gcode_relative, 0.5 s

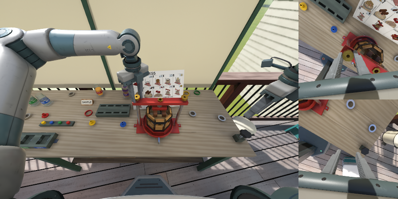R 387 -462 307, 0 0 -100, 38 -93 0, 49. L 501 54 296, -1 0 -100, 66 -75 0, 35. Base. Head -1 46. Camera 135 -4 664, 69 -1 -72, -2 -100 0

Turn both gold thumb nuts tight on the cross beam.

T1 G91 G1 X1.5 Y3.9 Z0.4 A0.0 B0.0 C0.2 S49.2
T2 G91 G1 X0.4 Y-0.1 Z-3.0 A0.0 B0.0 C0.0 S24.7
